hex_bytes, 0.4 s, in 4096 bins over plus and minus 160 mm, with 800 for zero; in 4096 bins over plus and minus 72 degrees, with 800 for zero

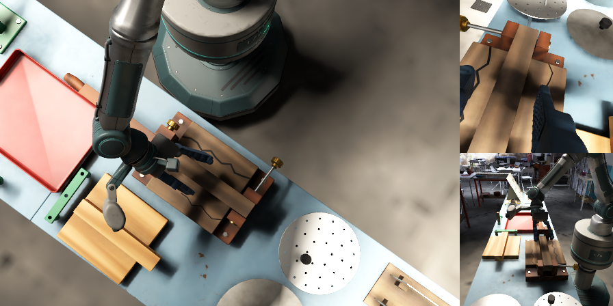R -92 1182 26, 56 72 -41, -58 -1 -81, 69. Base. Camera 1314, 0 100 9, 100 0 0

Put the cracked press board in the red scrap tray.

7A37BB91180A8007F756A800800800
